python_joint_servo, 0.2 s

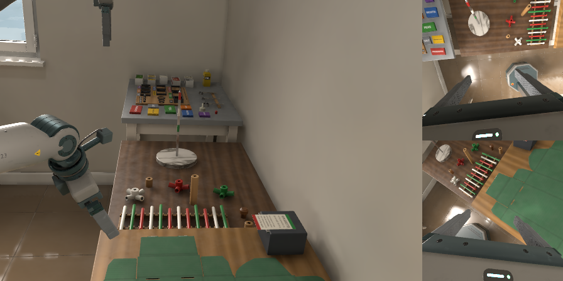R joints 75 72 -85 119 88 -55 25, 552 -309 294, 27 42 -86, 39 -87 -31, 128. L joints 139 64 -125 95 111 -99 27, 532 486 553, 0 0 -100, 0 -100 0, 128. Torso joints 800. Base. Camera 614 -1115 803, 20 90 -38, 98 -19 8
right.servo_j([1.310, 1.259, -1.477, 2.072, 1.536, -0.957, 0.428])
right.gripper.move(0.128)
left.servo_j([2.432, 1.114, -2.173, 1.665, 1.936, -1.731, 0.469])
left.gripper.move(0.128)
torso.move(0.800)
base.move(0.000, 0.000, 0.000)

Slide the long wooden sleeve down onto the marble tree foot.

right.servo_j([1.311, 1.257, -1.477, 2.071, 1.536, -0.959, 0.429])
left.servo_j([2.431, 1.113, -2.173, 1.662, 1.936, -1.731, 0.467])
base.move(0.026, 0.023, 0.007)
